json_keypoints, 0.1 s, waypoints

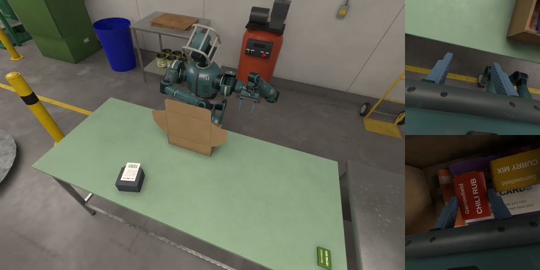R 491 152 888, 38 0 -92, 0 -100 0, 54. L 277 396 1012, 37 1 -93, 0 -100 -1, 70. Base. Camera 1320 473 1857, -64 -23 -74, -36 93 2
{"right": {"points": [445.5, 152.4, 998.8, 491.3, 189.3, 887.8, 491.1, 115.3, 887.8]}, "left": {"points": [231.7, 395.3, 1122.9, 276.6, 351.1, 1011.3, 276.7, 440.9, 1012.0]}, "base": [0.0, 0.0, 0.000]}

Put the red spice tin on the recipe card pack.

{"right": {"points": [445.5, 152.4, 994.3, 491.3, 184.7, 883.3, 491.1, 119.9, 883.3]}, "left": {"points": [232.2, 396.0, 1122.9, 276.3, 351.0, 1011.4, 277.2, 440.8, 1011.7]}, "base": [0.0, 0.6, 0.000]}
